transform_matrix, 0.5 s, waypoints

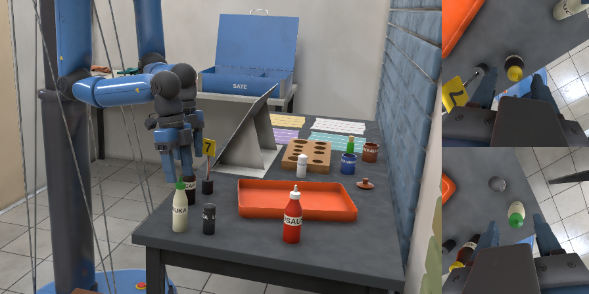R 405 -317 154, 20 -7 -98, -31 -95 0, 57. L 369 -146 151, 14 -15 -98, -70 -71 0, 56. Base. Camera 780 -1366 568, -24 93 -29, 96 26 4
right matrix: 0.929 -0.312 0.198 0.405 -0.304 -0.950 -0.067 -0.317 0.209 0.002 -0.978 0.154; gripper: 0.057
left matrix: 0.695 -0.704 0.143 0.369 -0.689 -0.710 -0.146 -0.146 0.204 0.003 -0.979 0.151; gripper: 0.056
base: 0.000 0.000 0.000

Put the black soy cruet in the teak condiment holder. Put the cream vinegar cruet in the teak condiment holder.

right matrix: 0.929 -0.312 0.198 0.409 -0.304 -0.950 -0.067 -0.317 0.209 0.002 -0.978 0.127; gripper: 0.043
left matrix: 0.692 -0.706 0.151 0.373 -0.691 -0.708 -0.146 -0.149 0.210 -0.003 -0.978 0.123; gripper: 0.046
